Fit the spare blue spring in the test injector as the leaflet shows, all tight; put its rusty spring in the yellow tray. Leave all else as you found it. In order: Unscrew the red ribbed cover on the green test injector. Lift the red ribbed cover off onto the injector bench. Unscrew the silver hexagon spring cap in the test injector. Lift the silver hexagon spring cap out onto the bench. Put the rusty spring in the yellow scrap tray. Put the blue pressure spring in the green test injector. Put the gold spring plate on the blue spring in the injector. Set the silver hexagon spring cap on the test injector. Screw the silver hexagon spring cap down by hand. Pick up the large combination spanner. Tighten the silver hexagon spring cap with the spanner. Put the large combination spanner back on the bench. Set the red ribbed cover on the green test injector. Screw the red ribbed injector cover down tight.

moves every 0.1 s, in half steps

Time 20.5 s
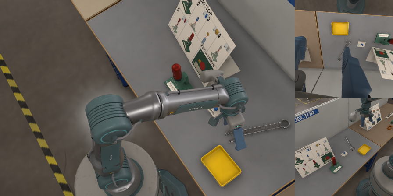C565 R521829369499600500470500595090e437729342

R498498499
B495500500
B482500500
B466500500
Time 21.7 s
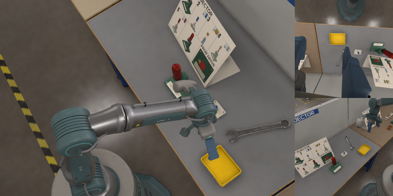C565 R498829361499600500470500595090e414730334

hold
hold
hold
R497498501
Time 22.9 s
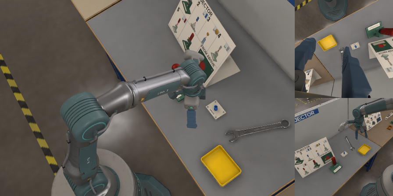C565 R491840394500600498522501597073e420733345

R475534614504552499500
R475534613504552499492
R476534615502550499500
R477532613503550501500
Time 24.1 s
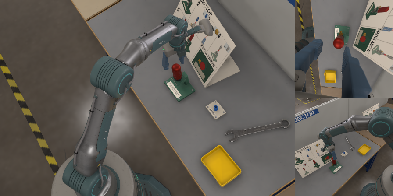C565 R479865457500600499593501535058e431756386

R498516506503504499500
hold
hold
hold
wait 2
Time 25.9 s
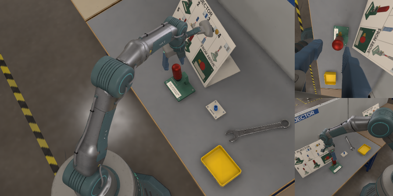C565 R479867457500600500594500535058e432757387

R498562499
R499568497
R497560497
R497546497
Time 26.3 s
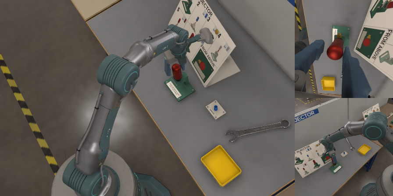C565 R479882457500600499594500535054e435763392

R495524496
R495506496
R495496496
hold
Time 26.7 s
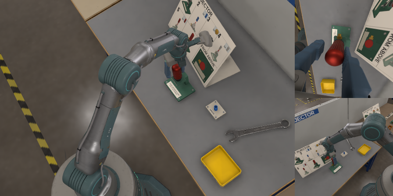C565 R478886457500600500594500535054e435764393

hold
R499496497502500501460
R499496497502500501460
R499496497500500500460
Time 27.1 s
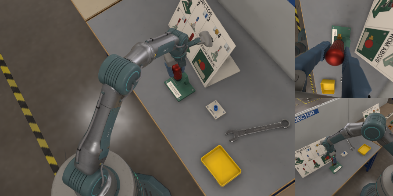C565 R478886457500600500594500535039e435764392

R499498497500500500461
hold
hold
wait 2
R497498501501480498500
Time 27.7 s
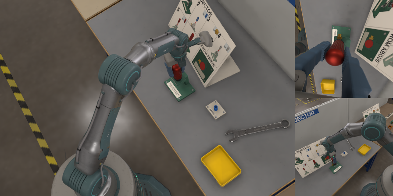C565 R478886457499600500593500537039e435764393

R494498504501454498500
R490498507501424498500
R486498508501400498500
R484498507501390498500
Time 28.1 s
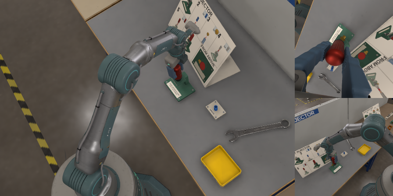C565 R476886459499600500555500584039e434765393

R483498504500390497500
R480498501501390497500
R481498497502390499500
R482498493502392500500
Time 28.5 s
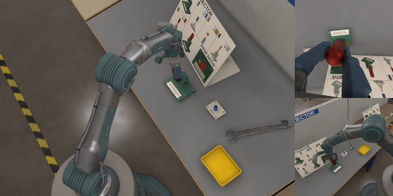C565 R472886460500600500475500597039e432764394

R482498489500392500500
R483498487500390500500
R486498484500390500500
R490498482500390500500
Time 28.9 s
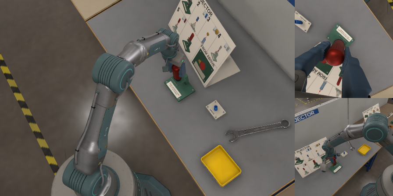C565 R469885457500600500411500546039e431762393

R494498480500390500500
R496498480500392500500
R501498480500392500500
R505498480500390500500
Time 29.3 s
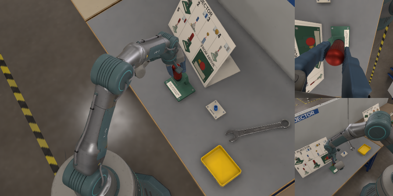C565 R469885453500600500406500466039e430760391

R509498482500390500500
R512498486501392498500
R513498487500392497500
R515498490499390498500
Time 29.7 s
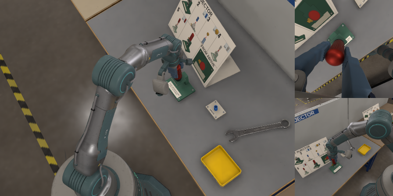C565 R472885450499600500462500408039e432759389

R517498493499390498500
R516498498499390498500
R516498501500394496500
R512498502501416496500
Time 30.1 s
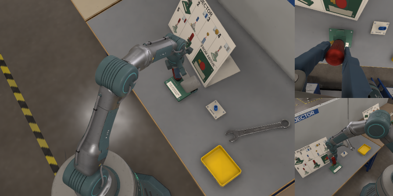C565 R476885451499600500540500408038e434760389

R508498503501442496515
R503498499501470498500
hold
hold
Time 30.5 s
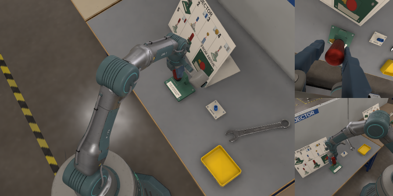C565 R476885451499600500557500418054e434761390

R498496499501504498500
R497496493501520498500
R495496489501544498500
R487496487500574500500
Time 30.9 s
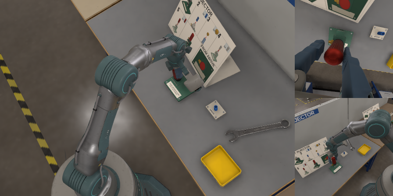C565 R476885450500600500536500407054e434760389

R480498491500598500500
R478498496500608500500
R478496500500610500500
R478496505500610502500
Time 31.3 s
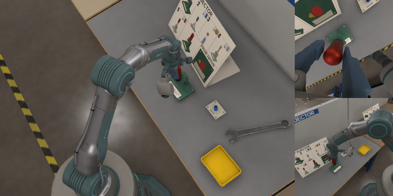C565 R471885450501600500457500410054e431758389

R478498510501610502500
R482498513501610502500
R485496517501610501500
R492496519502610501500
